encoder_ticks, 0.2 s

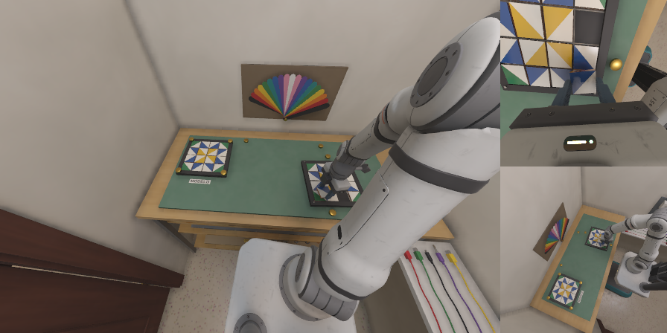R joints 15 13 137 1 30 57, 393 -88 74, 0 1 -100, -95 -30 0, 47. Torso joints 467. Base. Camera -2 162 672, 61 10 -78, 16 -99 0
2218,2196,3607,2057,2389,2694,47,467,0,0,2048

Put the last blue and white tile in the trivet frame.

2302,2222,3565,2047,2402,2687,37,467,0,0,2048
